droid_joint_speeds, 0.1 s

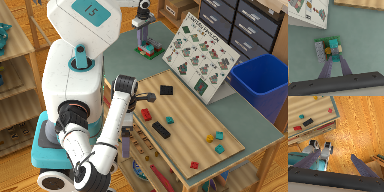R joints 134 67 -85 131 -45 111 -107, 240 -260 1063, 0 0 -100, 0 -100 0, 128. L joints 75 95 -84 81 93 -82 -60, 324 649 809, 0 0 -100, -71 -70 0, 30. Torso joints 280. Base. Camera 251 -1136 2146, 4 71 -70, 100 -2 3

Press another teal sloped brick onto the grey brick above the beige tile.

[0.00, 0.00, 0.00, 0.00, 0.00, 0.00, 0.00, 0.00, 0.00, 0.00, 0.00, 0.00, 0.00, 0.00, 0.00, 0.65, 0.000, 0.000, 0.000, 0.00]
